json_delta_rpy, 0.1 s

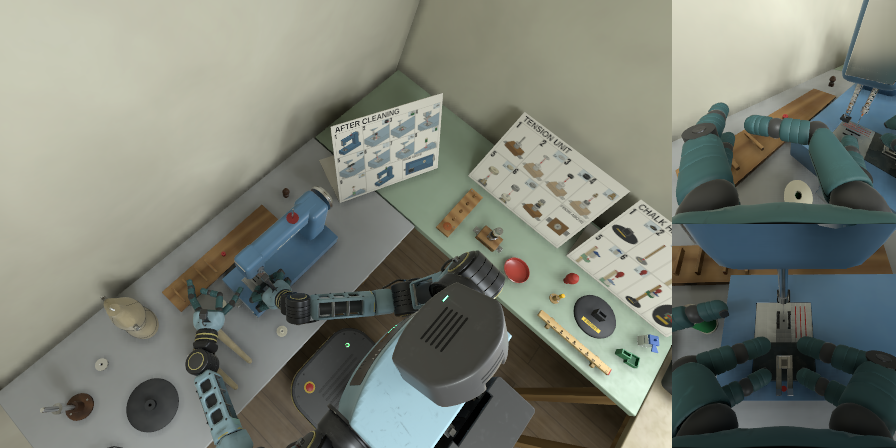R 469 36 60, 65 0 -76, 1 -100 0, 22, tips 19 -19 109, 19 19 109, -19 20 110, -19 -21 110. L 561 147 106, 69 -71 -18, -72 -70 0, 25, tips 19 -25 104, 19 -66 131, -19 -66 131, -19 75 127. Base. Camera 207 194 1290, 19 -35 -92, -72 -68 12

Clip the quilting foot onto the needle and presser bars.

{"right": {"position": {"x": -0.6, "y": -0.1, "z": 3.3}, "rotation": {"roll": -0.1, "pitch": -2.6, "yaw": 0.0}, "ring": {"ring_x": 0.0, "ring_y": 1.1, "ring_z": -0.5}}}
